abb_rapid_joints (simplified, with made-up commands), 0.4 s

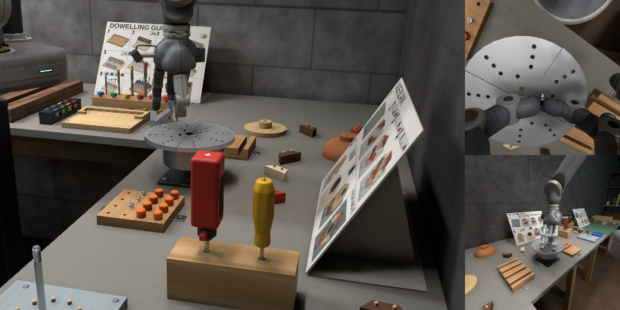R joints -17 24 22 123 -23 42 -108, 405 267 155, -3 1 -100, -82 58 3, 2, tips 0 -15 159, 30 95 176, 0 11 160, -30 96 176. Torso joints 785. Camera 1241 -630 478, -57 76 -33, 80 61 3
MoveAbsJ [-17.2,24.0,22.0,123.0,-23.1,41.8,-107.9], v10, fine, tool0;
g_MoveTo 2.4;
Set_thumb [0.0,-15.1,158.6];
Set_index [30.3,94.6,175.8];
Set_middle [0.0,10.6,160.0];
Set_ring [-30.3,96.1,176.1];
Set_torso [784.6];

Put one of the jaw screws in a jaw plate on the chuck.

MoveAbsJ [-20.5,26.5,21.8,122.0,-23.9,39.8,-103.5], v80, fine, tool0;
g_MoveTo 0.0;
Set_thumb [0.0,-8.5,154.9];
Set_index [30.3,94.7,175.7];
Set_middle [0.0,2.2,155.0];
Set_ring [-30.3,95.7,176.3];
